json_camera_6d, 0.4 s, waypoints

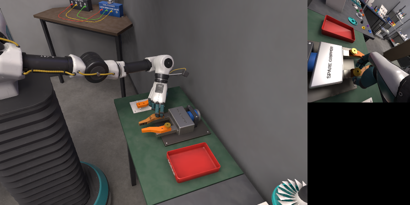R 33 42 994, -1 77 64, -23 62 -75, 33, tips 15 23 124, 24 71 126, 6 70 125, -10 40 66, -21 39 60. Base. Camera 751, 1 -76 -65
{"arm": {"position": [0.033, 0.042, 0.994], "rotation": [0.973, 0.156, -0.167, -0.229, 0.624, -0.748], "gripper": 0.033, "thumb": [0.015, 0.023, 0.124], "index": [0.024, 0.071, 0.126], "middle": [0.006, 0.070, 0.125], "ring": [-0.010, 0.040, 0.066], "little": [-0.021, 0.039, 0.060]}, "base": [0.000, 0.000, 0.000]}

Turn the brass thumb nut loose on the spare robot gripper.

{"arm": {"position": [0.033, 0.042, 0.994], "rotation": [0.982, 0.130, -0.134, -0.187, 0.630, -0.754], "gripper": 0.023, "thumb": [0.015, 0.027, 0.124], "index": [0.024, 0.065, 0.125], "middle": [0.006, 0.066, 0.125], "ring": [-0.010, 0.041, 0.066], "little": [-0.021, 0.039, 0.060]}, "base": [0.000, 0.000, 0.000]}
